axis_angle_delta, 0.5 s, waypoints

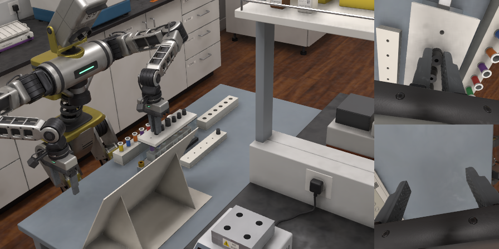R 379 -380 121, 0 0 -100, -100 0 0, 80. L 425 14 142, 0 0 -100, -100 0 0, 15. Base. Camera 1506 -1112 1071, -55 66 -51, 79 60 -7

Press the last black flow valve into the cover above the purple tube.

right position: 0.1 0.0 0.0; rotation: -0.37 0.93 -0.03 0.2; gripper: 8.1
left position: 0.1 0.1 -0.2; gripper: 2.6
base: 0.0 0.0 0.0
